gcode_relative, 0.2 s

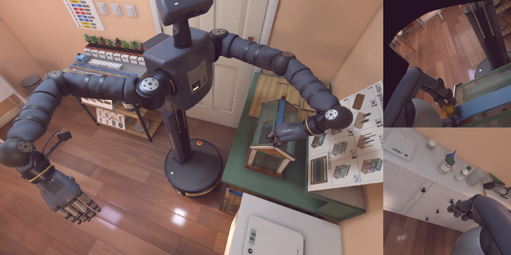R 160 -620 358, 0 0 -100, 100 0 0, 96, tips 15 -12 123, 21 106 124, 4 106 125, -13 107 122, -28 104 102. L 530 -10 282, -5 5 -100, 89 45 -3, 14, tips 16 -33 124, 24 -60 125, 6 -63 125, -10 -43 56, -22 -42 51. Base. Camera 560 -512 913, -44 43 -79, 77 64 -8

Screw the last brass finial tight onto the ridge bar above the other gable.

T2 G91 G1 X0.0 Y0.0 Z0.0 A0.0 B0.0 C0.0 S0.3
